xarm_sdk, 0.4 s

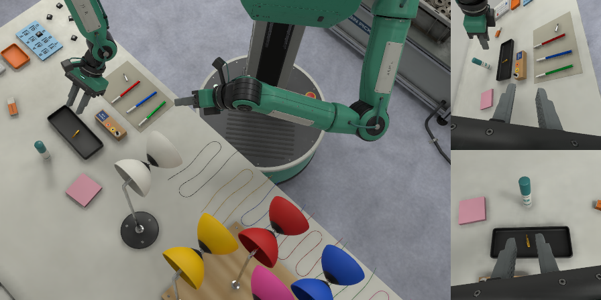R 394 -595 135, 55 -38 -74, -54 -84 3, 28. L 370 -285 185, -10 -82 -57, -48 54 -69, 30. Camera 1059 -175 1437, -41 2 -91, -9 99 6
right.set_servo_cartesian([394.2, -595.4, 134.8, 177.4, -42.1, -31.0])
right.set_gripper_position(214)
left.set_servo_cartesian([369.5, -284.5, 185.1, -129.6, -26.6, -166.6])
left.set_gripper_position(228)

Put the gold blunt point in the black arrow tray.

finish()
